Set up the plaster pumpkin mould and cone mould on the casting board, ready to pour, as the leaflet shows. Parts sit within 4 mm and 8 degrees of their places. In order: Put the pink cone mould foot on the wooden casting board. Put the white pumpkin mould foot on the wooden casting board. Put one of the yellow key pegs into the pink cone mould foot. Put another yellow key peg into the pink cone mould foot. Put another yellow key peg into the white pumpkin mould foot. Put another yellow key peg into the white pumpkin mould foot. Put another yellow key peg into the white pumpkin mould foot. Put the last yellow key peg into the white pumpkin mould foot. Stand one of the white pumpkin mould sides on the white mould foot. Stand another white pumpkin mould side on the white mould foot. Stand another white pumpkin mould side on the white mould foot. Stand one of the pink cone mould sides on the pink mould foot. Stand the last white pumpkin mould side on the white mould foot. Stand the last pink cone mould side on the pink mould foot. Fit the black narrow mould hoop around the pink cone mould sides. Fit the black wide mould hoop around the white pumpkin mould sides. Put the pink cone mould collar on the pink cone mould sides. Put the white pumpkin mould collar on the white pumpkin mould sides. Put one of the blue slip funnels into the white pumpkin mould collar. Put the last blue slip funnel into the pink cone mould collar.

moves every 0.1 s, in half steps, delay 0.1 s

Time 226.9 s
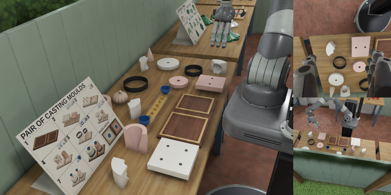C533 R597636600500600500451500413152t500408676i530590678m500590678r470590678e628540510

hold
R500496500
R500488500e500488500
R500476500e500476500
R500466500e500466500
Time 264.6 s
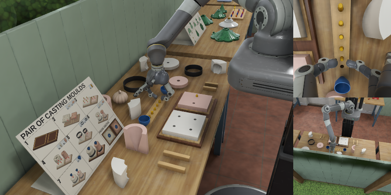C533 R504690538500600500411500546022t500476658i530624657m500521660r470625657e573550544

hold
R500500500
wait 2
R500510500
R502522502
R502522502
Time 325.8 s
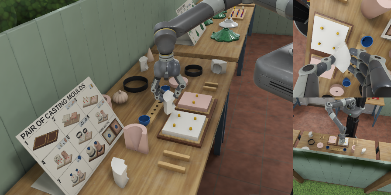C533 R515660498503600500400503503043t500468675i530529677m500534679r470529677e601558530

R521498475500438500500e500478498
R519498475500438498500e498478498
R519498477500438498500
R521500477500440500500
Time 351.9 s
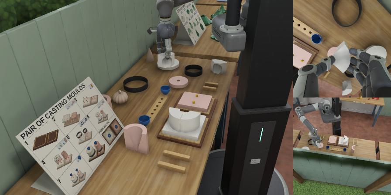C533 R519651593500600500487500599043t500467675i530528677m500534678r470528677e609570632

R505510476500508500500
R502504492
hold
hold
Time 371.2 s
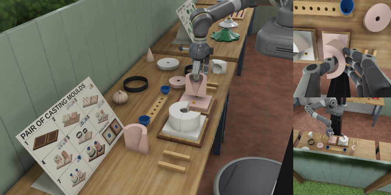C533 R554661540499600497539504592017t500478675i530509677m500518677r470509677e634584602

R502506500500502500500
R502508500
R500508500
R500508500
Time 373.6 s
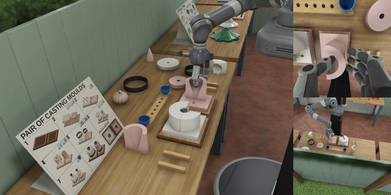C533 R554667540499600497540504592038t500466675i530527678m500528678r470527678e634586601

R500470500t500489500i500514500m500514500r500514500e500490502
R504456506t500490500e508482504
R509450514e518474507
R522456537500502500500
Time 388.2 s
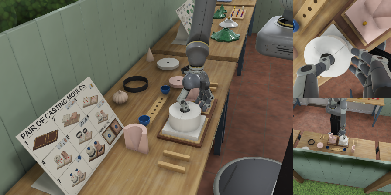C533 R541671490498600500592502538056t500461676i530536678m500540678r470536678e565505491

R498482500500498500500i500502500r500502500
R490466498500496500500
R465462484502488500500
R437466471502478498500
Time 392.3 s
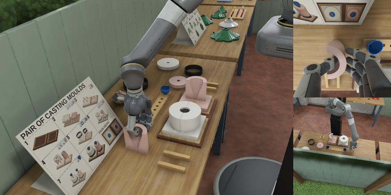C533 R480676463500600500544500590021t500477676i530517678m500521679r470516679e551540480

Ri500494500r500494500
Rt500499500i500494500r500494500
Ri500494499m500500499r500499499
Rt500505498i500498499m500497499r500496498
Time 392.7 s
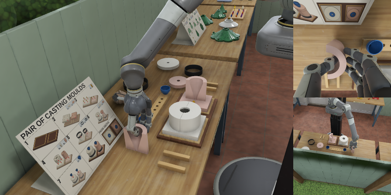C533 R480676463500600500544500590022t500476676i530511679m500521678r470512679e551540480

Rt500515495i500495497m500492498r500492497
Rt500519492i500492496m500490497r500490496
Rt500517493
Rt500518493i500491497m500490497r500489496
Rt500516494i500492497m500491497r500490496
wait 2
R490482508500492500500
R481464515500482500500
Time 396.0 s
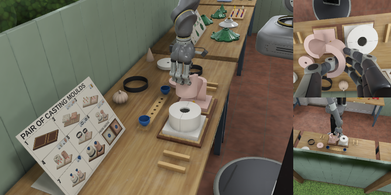C533 R534648510501600503454503411017t500479676i530510678m500519678r470510678e578494534

R535542520
R523530531e490516510
R517522533e493514514
R513518531e494512510
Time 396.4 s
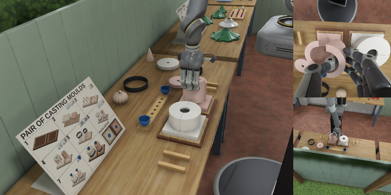C533 R544658515502600503460503409017t500479676i530510678m500519678r470510678e575498535

R507510516e496506502
Re500502498
hold
Rm500487495
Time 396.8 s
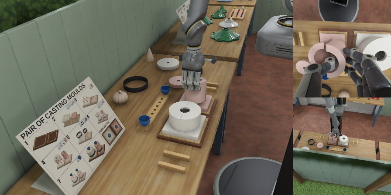C533 R545660518502600503460503409017t500479676i530510678m500519678r470510678e574499536

hold
R500498500502498500500
hold
R500498500500500500500
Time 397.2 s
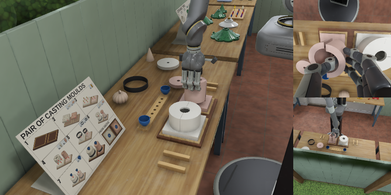C533 R545660518502600503460504408017t500479676i530510678m500519678r470510678e574499535

hold
hold
hold
hold
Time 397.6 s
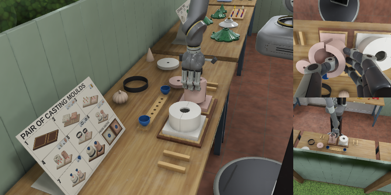C533 R545661518502600503460504408017t500479676i530510678m500519678r470510678e574499535

R502498502502500500500
R504498506504498500500
R506500508504498498500
R506500508504498498500
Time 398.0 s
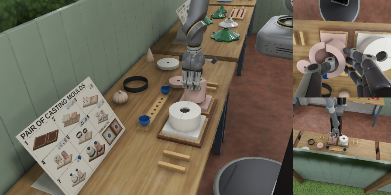C533 R545661519502600505461505408017t500479676i530510678m500519678r470510678e573499534

R506502508506498498500
R504504506506498498500
R504506504
R502506502502500498500
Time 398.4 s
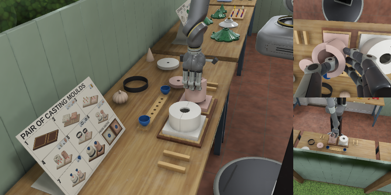C533 R546662521503600508462509408017t500479676i530510678m500519678r470510678e572500532

R502506500
R500508500
R500508500
R500508500
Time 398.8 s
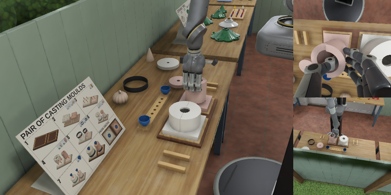C533 R546664521504600509462509408017t500479676i530510678m500519678r470510678e570502531

R500508500
R502508498
R502506498
hold
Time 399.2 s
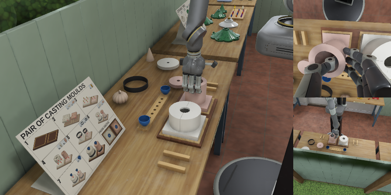C533 R546666521504600508462509408017t500479676i530510678m500519678r470510678e569503530

hold
R500504502t500512496i500494498m500493498r500494498
Rt500499500i500499500m500499500r500499500
Rt500498500i500501500m500501500r500502500
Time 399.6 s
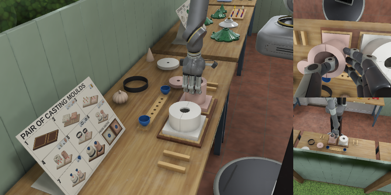C533 R546666521504600509462509408018t500479676i530511678m500520678r470511679e568503530

Rt500498500i500503500m500503500r500503500
Rt500497500i500504500m500504500r500504500
Rt500493500i500513500m500508500r500512500
Rt500489500i500518500m500510500r500516500
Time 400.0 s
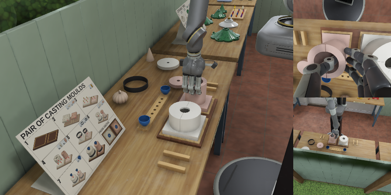C533 R546667521504600509462510408027t500474676i530516678m500525678r470516678e568503530

Rt500494500i500513500m500505500
Rt500498500i500506500m500501500r500507500
R500498500t500498500i500504500m500501500r500505500
R500486500t500490500i500511500m500510500r500512500
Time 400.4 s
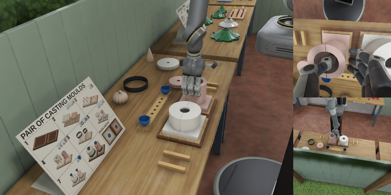C533 R546667521504600509462510408039t500468676i530529678m500530678r470529679e568503530

R502472500t500481500i500519500m500518500r500519500
R502458502t500475500i500524500m500524500r500524500
R502450508t500472500i500526500m500526500r500526500
R505458532t500475499i500527499m500527499r500527499
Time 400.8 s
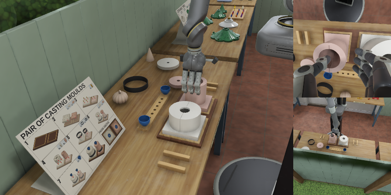C533 R546658522504600509462509408087t500445677i530555679m500555679r470555679e575497533

R509474556498500500500t500478499i500522499m500522499r500522499
R512482577t500484499
R514484593498498502500t500489500m500506500
R516486597498498502500t500494500
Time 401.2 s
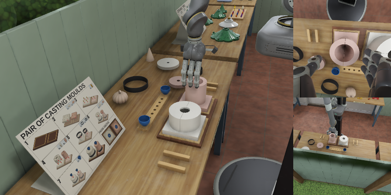C533 R549653538503600508463508408130t500423676i530576678m500576678r470576678e584493543

R515490599t500498500
R513494601498500500500
R515498599498498500500
R515500599498498502500
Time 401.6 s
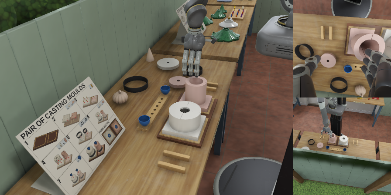C533 R552652560502600506464506407133t500421676i530576678m500577678r470576678e595494557

R515502599
R515504601498500500500e547522560
R515508599e545528560
R515514599498498502500e540532554
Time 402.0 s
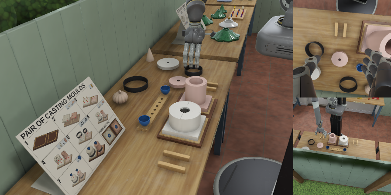C533 R556653582502600504464504407133t500421676i530576678m500577678r470576678e605499570

R514518597e534536550
R514524597
R516530595500500502500
R516540591498500502500
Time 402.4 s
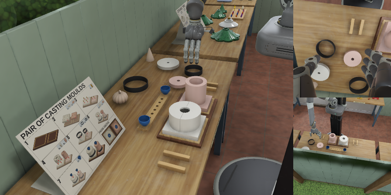C533 R559658603501600502466502406133t500421676i530576678m500577678r470576678e612508582

R514548585498498502500
R511560575
R507570564
R506572544500500500500
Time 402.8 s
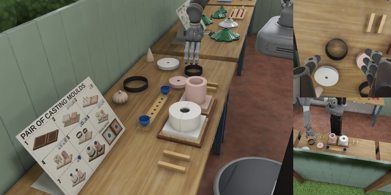C533 R561671620500600500466500406133t500421676i530576678m500577678r470576678e615524592

R505566526
R503550512
R500532502502500502500
R498514500
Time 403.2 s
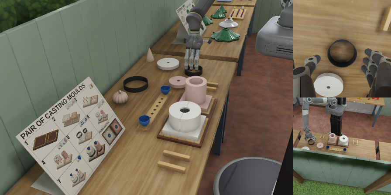C533 R562683623500600500466500406133t500421676i530576678m500577678r470576678e613534595

hold
hold
R500500498
hold
hold
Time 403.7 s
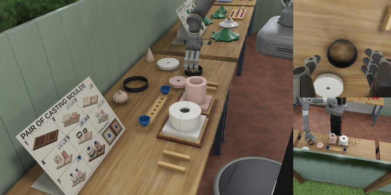C533 R562683623500600500467500406133t500421676i530576678m500577678r470576678e613534595

hold
R500512498
R498524496
R498532498
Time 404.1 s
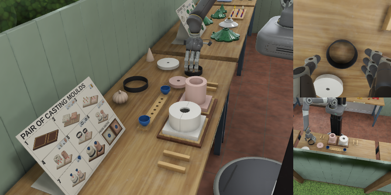C533 R562686623500600500467500406133t500421676i530576678m500577678r470576678e612536596

R500532500500498500500
R500526500
R500516498500500500500
R500508500
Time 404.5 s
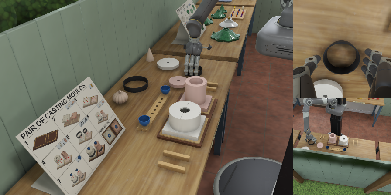C533 R562691623500600500467500406133t500421676i530576678m500577678r470576678e611541596

hold
R500500500
hold
Rt500505500i500496500m500496500r500496500
Rt500513500i500488500m500488500r500488500
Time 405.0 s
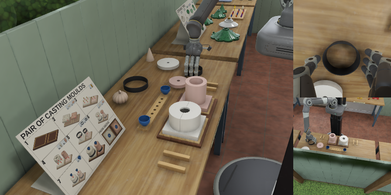C533 R562692623500600500467500406133t500421676i530576678m500577678r470576678e611541596

Ri500488500m500488500r500488500
Ri500488500m500488500r500488500
Rt500505500i500488500m500488500r500488500
Rt500495500i500499500m500499500r500501500
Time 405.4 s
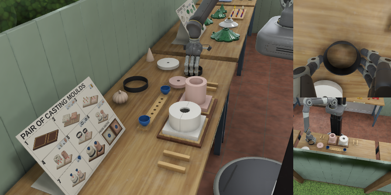C533 R562692623500600500467500406110t500432676i530562678m500565678r470562678e611541596

Rt500500501i500501500m500498500r500501500
Rt500507502i500500501m500497501r500500501
Ri500497501m500495501
Rt500512500i500491500m500488500r500491500
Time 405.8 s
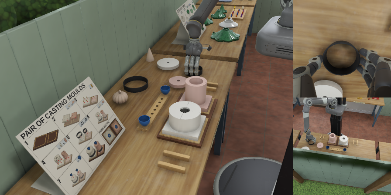C533 R562692623500600500467500406109t500432677i530559679m500564678r470560679e611541596

Rt500511499m500487500
Rt500511499i500493499m500485500r500493499
Rt500513500i500495500
R500496500i500496500m500487500
R500478498r500496500
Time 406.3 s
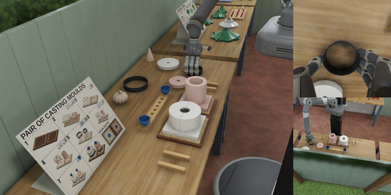C533 R562692623500600500467500406107t500432676i530555678m500562678r470556678e611541596

R498456492
R495430470
R494416448498502498500
R491416428e502416464
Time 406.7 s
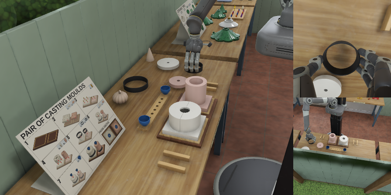C533 R561683620499600500467500406107t500432676i530555678m500562678r470556678e612532594

R488424413500502500500e496418458
R486432403500502500500
R487440397498502498500
R487448393498502498500
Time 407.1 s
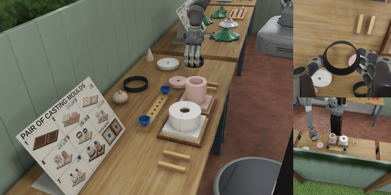C533 R559664599500600500465500406107t500432676i530555678m500562678r470556678e609510581

R487452393498502500500
R487458391498502500500
R485462389498502498500
R485466387498502498500
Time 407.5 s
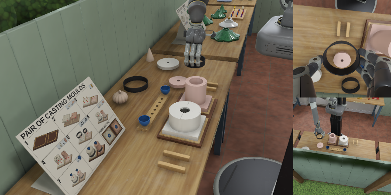C533 R556654575500600500463500407107t500432676i530555678m500562678r470556678e604498568

R485470385498502500500
R487476385498502500500
R485482385
R485494389500502500500
